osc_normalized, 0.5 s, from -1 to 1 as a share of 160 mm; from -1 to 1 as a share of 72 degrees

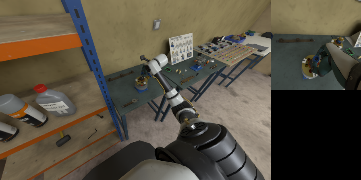R 546 -406 159, 18 33 -93, 86 -51 -1, 10, tips 18 29 107, 18 63 108, 6 45 63, -10 42 56, -22 42 51. Base. Head -31 46. Camera 74 -47 611, 57 -36 -73, -52 -85 1

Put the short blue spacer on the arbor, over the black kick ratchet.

[-0.003, 0.003, -0.172, 0.000, 0.000, 0.000, 1.00, 0.000, 0.000, 0.000, 0.000, 0.000, 0.000, 0.000, 0.000, 0.000, 0.000, 0.000, 0.000, 0.000, 0.000, 0.000, 0.000, 0.000, 0.000, 0.000, 0.000]
